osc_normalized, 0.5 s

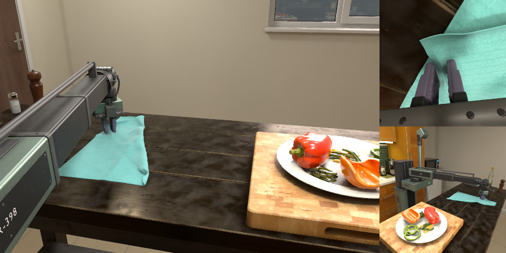R 854 213 14, -1 1 -100, 67 -74 -1, 16. Base. Camera -111 -317 453, 90 22 -38, 24 -97 -1

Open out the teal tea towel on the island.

[-0.001, 0.002, 0.001, -0.003, -0.004, 0.000, 0.93, 0.000, 0.000, 0.000]
